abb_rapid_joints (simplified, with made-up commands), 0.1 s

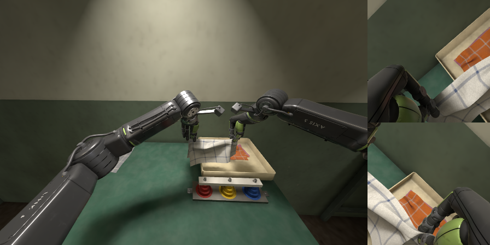R joints 110 46 -94 89 -93 67 -146, 583 -200 1006, -1 7 -100, 97 23 1, 0, tips 15 34 123, 21 48 125, 7 51 125, -13 47 122, -28 49 109. L joints 91 9 -66 77 54 -93 55, 581 -25 998, 0 -2 -100, -99 11 0, 0, tips 10 -54 116, 20 -37 120, 4 -61 125, -13 -47 121, -28 -48 109. Torso joints 306. Base. Camera 116 0 1306, 90 4 -44, 4 -100 0
T_ROB_R: MoveAbsJ [110.0,45.7,-94.1,88.7,-93.0,66.6,-146.3], v10, fine, tool0;
T_ROB_R: g_MoveTo 0.0;
T_ROB_R: Set_thumb [14.9,34.5,123.4];
T_ROB_R: Set_index [21.1,47.5,124.7];
T_ROB_R: Set_middle [7.3,50.6,125.0];
T_ROB_R: Set_ring [-12.7,46.6,121.5];
T_ROB_R: Set_little [-28.1,48.7,109.4];
T_ROB_L: MoveAbsJ [91.2,8.6,-66.2,77.1,54.0,-92.6,54.6], v10, fine, tool0;
T_ROB_L: g_MoveTo 0.0;
T_ROB_L: Set_thumb [10.4,-53.6,116.2];
T_ROB_L: Set_index [19.7,-36.6,119.8];
T_ROB_L: Set_middle [3.7,-61.4,125.1];
T_ROB_L: Set_ring [-12.7,-47.0,121.4];
T_ROB_L: Set_little [-27.6,-48.5,109.3];
Set_torso [306.1];
Set_base [0.0,0.0,0.0];

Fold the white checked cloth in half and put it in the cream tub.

T_ROB_R: MoveAbsJ [110.0,45.6,-94.1,88.7,-93.0,66.7,-146.2], v300, fine, tool0;
T_ROB_R: Set_thumb [19.5,70.9,105.0];
T_ROB_R: Set_index [17.8,25.6,112.6];
T_ROB_R: Set_middle [5.3,40.0,119.5];
T_ROB_R: Set_ring [-12.7,47.2,121.5];
T_ROB_R: Set_little [-27.9,49.5,109.4];
T_ROB_L: MoveAbsJ [91.1,8.8,-66.2,77.3,54.0,-92.6,54.6], v300, fine, tool0;
T_ROB_L: Set_thumb [18.4,-69.3,106.8];
T_ROB_L: Set_index [17.9,-27.0,113.7];
T_ROB_L: Set_middle [4.7,-52.3,120.5];
T_ROB_L: Set_ring [-12.7,-46.9,121.4];
T_ROB_L: Set_little [-27.5,-48.4,109.3];
Set_base [4.1,-48.0,0.0];
